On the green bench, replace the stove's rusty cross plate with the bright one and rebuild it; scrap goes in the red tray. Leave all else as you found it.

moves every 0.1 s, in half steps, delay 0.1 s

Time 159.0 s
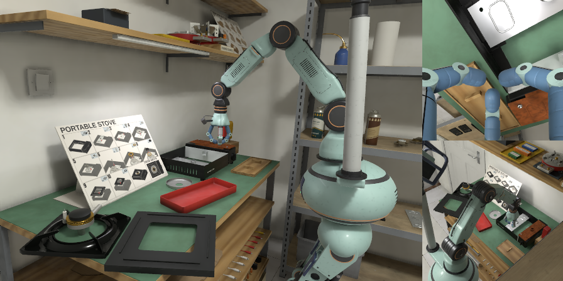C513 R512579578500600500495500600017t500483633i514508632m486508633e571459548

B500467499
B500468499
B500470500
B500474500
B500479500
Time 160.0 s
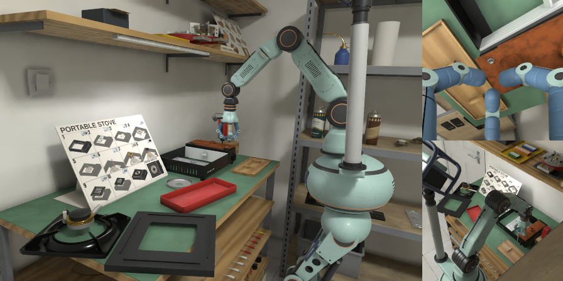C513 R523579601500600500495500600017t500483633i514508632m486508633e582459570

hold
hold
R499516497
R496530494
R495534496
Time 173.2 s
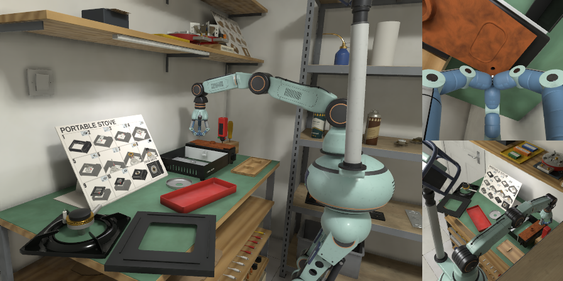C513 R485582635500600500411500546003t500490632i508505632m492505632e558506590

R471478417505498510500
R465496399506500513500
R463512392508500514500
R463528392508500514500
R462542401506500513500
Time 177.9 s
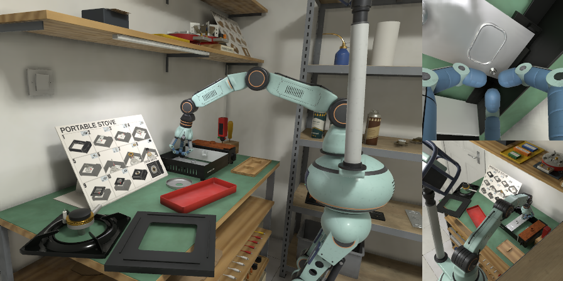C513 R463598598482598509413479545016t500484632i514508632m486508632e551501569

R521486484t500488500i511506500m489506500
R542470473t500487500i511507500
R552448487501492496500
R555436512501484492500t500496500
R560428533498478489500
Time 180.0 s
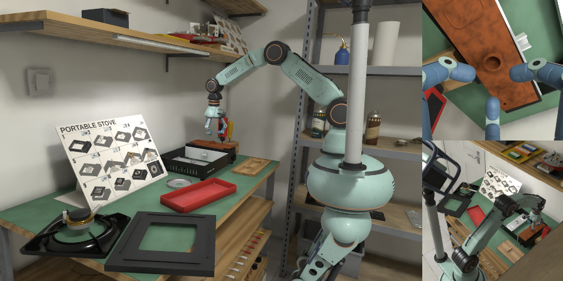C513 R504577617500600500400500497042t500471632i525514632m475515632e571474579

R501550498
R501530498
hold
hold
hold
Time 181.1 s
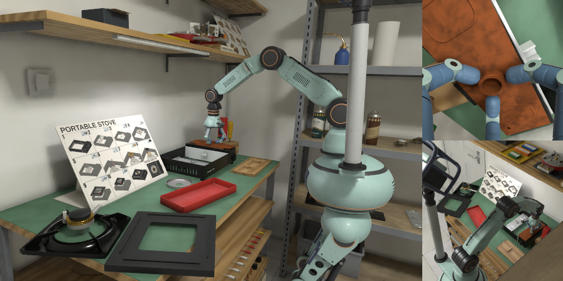C513 R503587617500600500400500499032t500476632i521512632m479513632e568478580

Rt500498500i496497500m504498500
Ri500499500m504497500
Rt500501500i498499499m501499499
Rt500505498i494497496m505497496
Rt500507497i492496495m506496495
hold
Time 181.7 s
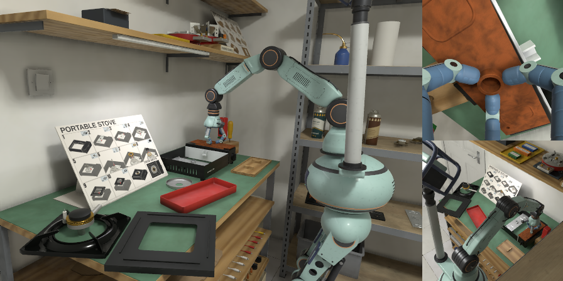C513 R503587617500600500400500499026t500477632i517510632m483510632e568478580

R500494500t500506498i493495496m507496497
R500474500
R500452500
R500442500t500506497
R502446501t500507496i492495495m507495495
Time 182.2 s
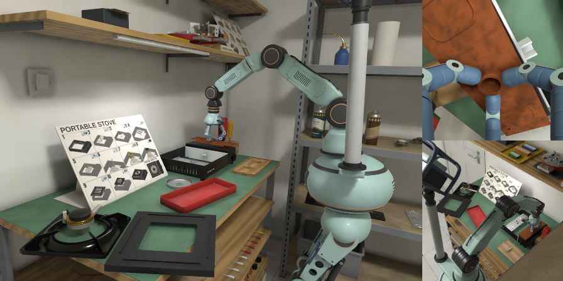C513 R503582617500600500400500499024t500477633i516510632m484510632e569476580

R502468501i491494495m508495495
Rt500508496i490494494m509494494
hold
hold
R497504467500490500500
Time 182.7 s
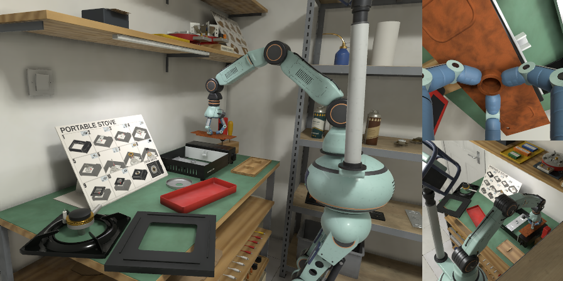C513 R504575617500600500400500499024t500478632i516510632m484510632e571473579

R495508432500478500500
R493512404500468500500
R491514386500462500500
R491514381500462500500
R491514379500460500500
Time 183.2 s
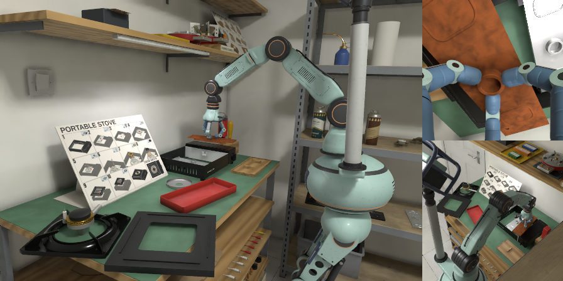C513 R502578598500600500403500477024t500478632i516510632m484510632e571469570

R493516380500460500500
R492516378498460499500
R492514378498460499500
R491514381500462500500
R493516382500462500500
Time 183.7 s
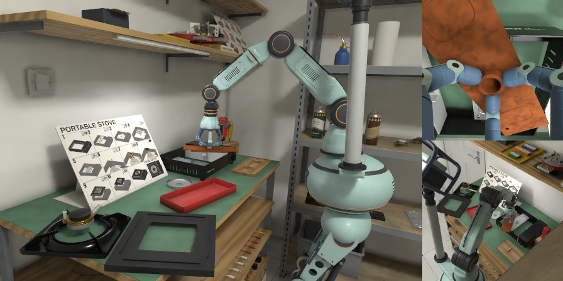C513 R499582562500600501420500440024t500478632i516510632m484510632e568467552

R492516378498460499500
R491516379498460499500
R491516381500460500500
R493518382500462500500
R493524382498462499500t500508495i491493494m510495494
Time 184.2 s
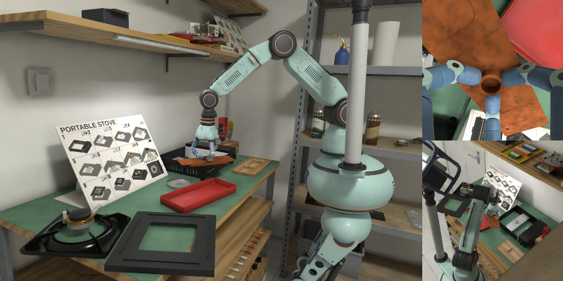C513 R497586532500600501445501417024t500478632i516510632m484510632e565469539

R492530384498462499500
R493534393497466501500
R494532412499472502500
R495524438500480500500
R497512467498488499500
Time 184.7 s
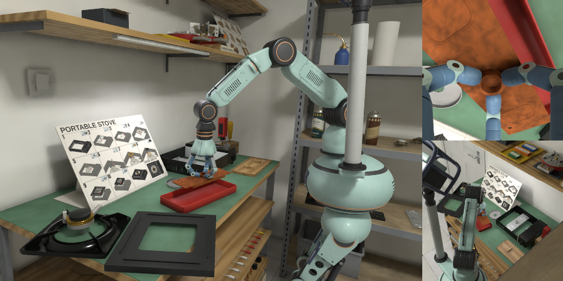C513 R495595501500600501477501403024t500478632i516510632m484510632e560480522

hold
R502500501
R502500501
hold
hold
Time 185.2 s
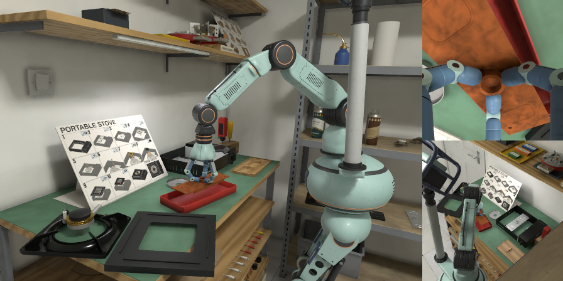C513 R495596498500600501480500402024t500478632i516510632m484510632e560480522

R493514508497512501500
R488532515497520501500
R490542509498516499500
R495544502i490494493m509494494
R500538500
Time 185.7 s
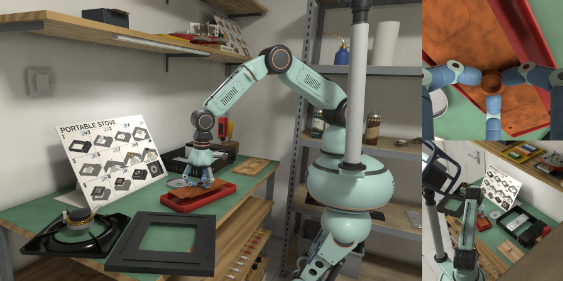C513 R493603500500600499470499405024t500478632i516509632m484510632e557484522

R502526501
R499512502
hold
R500500500
hold
Rt500506496i492496495m507495496
Rt500502499i497498499m502498499
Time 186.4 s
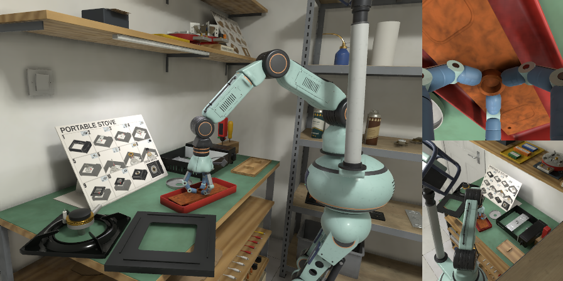C513 R493608500500600499470499405024t500478632i516510632m484510632e555488522

Rt500499500i501500500m499501500
Rt500497500i503501500m497502500
Rt500495500i504502500m496503500
Rt500488503i517509506m484509506
Rt500482512i525514514m476513514
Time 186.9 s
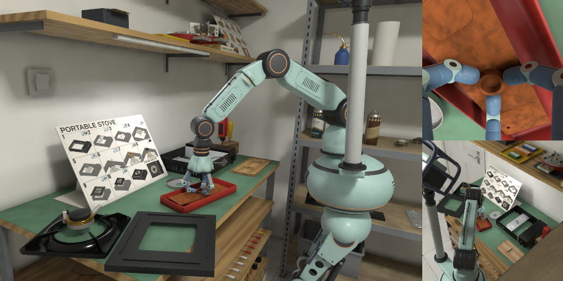C513 R493608500500600499470499405030t500475632i519511633m481512632e555488522

Rt500471513i530517512m470516513
Rt500466510i543525508m459523508
Rt500462504i542525501m460522501
Rt500461499i522513498m460523494
Rt500465496i520513495m484508496
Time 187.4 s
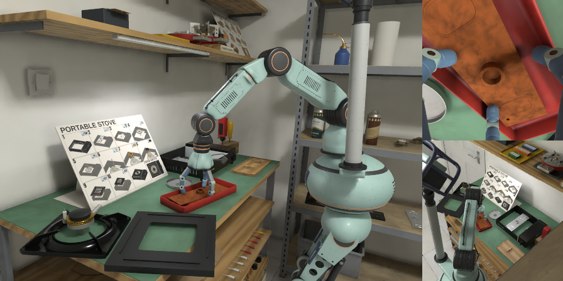C513 R492605500499600500470499405108t500444646i553529649m440535647e556486522

Rt500480494i522512493m487503496
Rt500505501i524510492
Rt500512503i526510491m489499497
Rt500515504i512503497m496492501
R503512497t500514503i502496499m503488503
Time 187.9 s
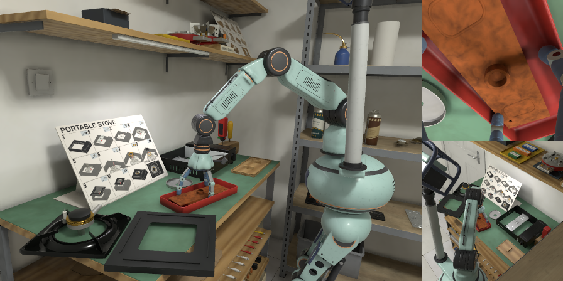C513 R492606500498600497470497405134t500418645i555537650m437546647e556486523

R503488497t500513503i494492500m509485504
R504460506504504495500t500510502m510486504
R501444532503518497500t500505501i497497500m507492502
R500444562501534498500t500491498i513507497m491504497
R500450587501548498500m489506496
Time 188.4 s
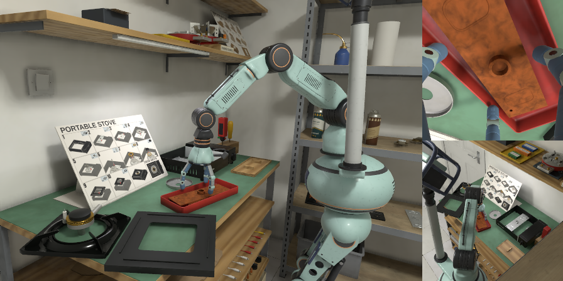C513 R493599503499600499465499406107t500436649i551530650m446532651e558481524

R498456604501558498500
R499462613501562498500
R498468614501562498500
R499474617501564498500
R497480616501566498500
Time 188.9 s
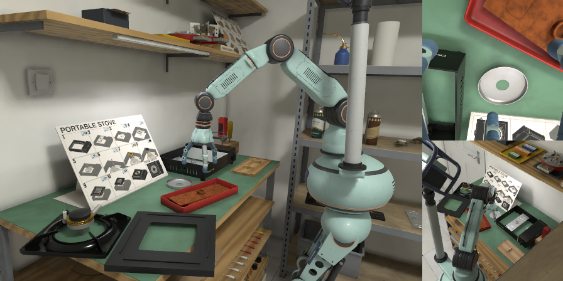C513 R493588531499600499422499437133t500426647i564537647m435538647e562473539

R497482616502566501500
R499482617502564501500
R500482615501564498500
R499482617501566498500
R498482619502566501500
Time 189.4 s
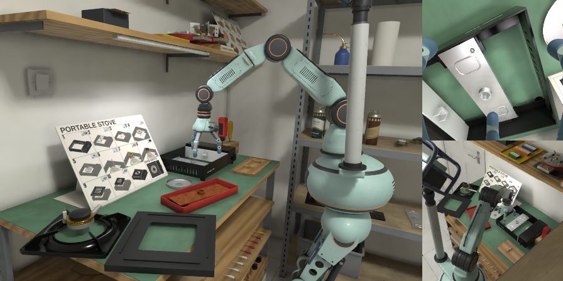C513 R492582566500600499400500501133t500425647i564537647m435538647e565471557

R497482616502564501500
R498480619503564499500
R498482619503566499500
R497482616502564501500
R499482617500564500500
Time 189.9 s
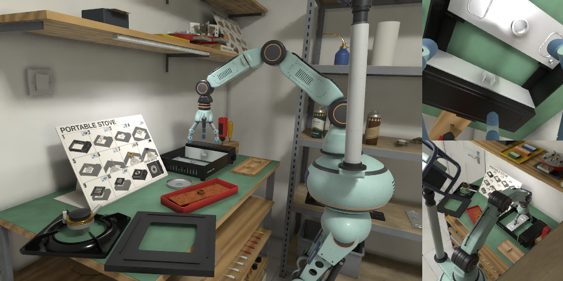C513 R492577595500600500416500554133t500425647i564537647m435538647e565475569

R498480619502566501500
R497482616502564501500
R498484610502562501500
R499486600502556501500
R499488577502542501500
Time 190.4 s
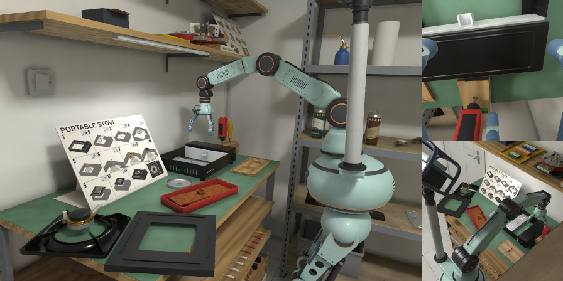C513 R492572627500600500462501593133t500425647i564537647m435538647e564487584

R499492553502530501500
R500496528500516500500
hold
hold
hold
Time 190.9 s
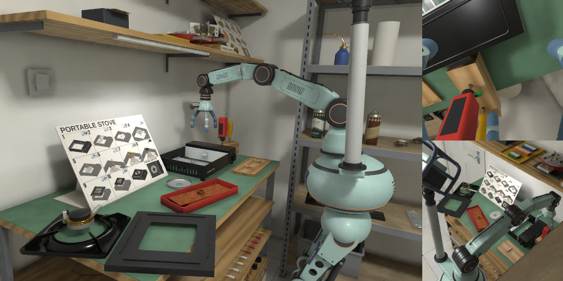C513 R492570639500600499485501599133t500425647i564537647m435538647e563496591

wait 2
Rt500499500
Rt500498500i502501500m498501500
Rt500495500i505503500m496502500
Ri506503500m495503500
Rt500496500m496502500
Rt500497500i502501500
